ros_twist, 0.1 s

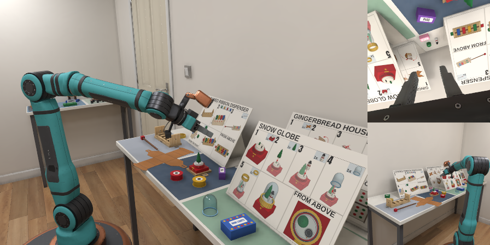R 356 -564 1035, 68 -46 -58, 56 83 0, 43. Camera -527 -1125 1366, 77 59 -26, 60 -80 -4

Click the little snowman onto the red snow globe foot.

twist: {linear: {x: 0.000, y: 0.000, z: 0.000}, angular: {x: 0.00, y: 0.00, z: 0.00}}
gripper: {position: 0.043}
